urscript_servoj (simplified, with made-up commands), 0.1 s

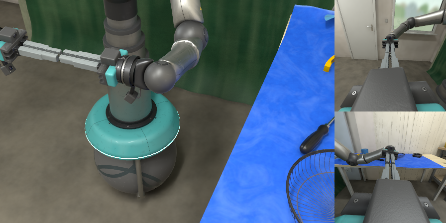R joints 79 43 -109 91 19 45 57, 419 43 207, 0 100 -1, 100 0 -7, 6. L joints 24 21 1 86 111 -91 -61, 418 74 209, 1 -100 0, -99 -1 15, 6. Torso joints 187. Camera 1119 605 823, -68 -28 -68, -36 93 -2
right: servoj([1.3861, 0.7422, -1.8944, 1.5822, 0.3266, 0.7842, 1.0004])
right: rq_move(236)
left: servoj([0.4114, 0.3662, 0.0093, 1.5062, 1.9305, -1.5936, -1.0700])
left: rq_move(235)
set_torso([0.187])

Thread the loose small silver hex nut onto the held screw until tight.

right: servoj([1.4555, 0.7203, -2.0028, 1.5817, 0.4456, 0.8123, 1.4354])
right: rq_move(255)
left: servoj([0.4160, 0.3220, 0.0551, 1.5020, 1.8827, -1.6442, -1.5798])
left: rq_move(254)
